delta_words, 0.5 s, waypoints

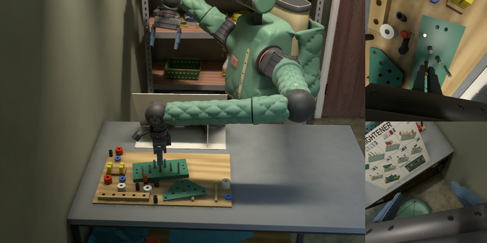R -102 811 1958, -18 90 -39, -91 0 41, 110. L -109 1065 1425, 0 100 0, -12 0 99, 7. Base. Camera 1140, -1 53 85, 100 2 0

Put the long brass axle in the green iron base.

R right 0 L down 3 tipaway 0 open 15 B500500500
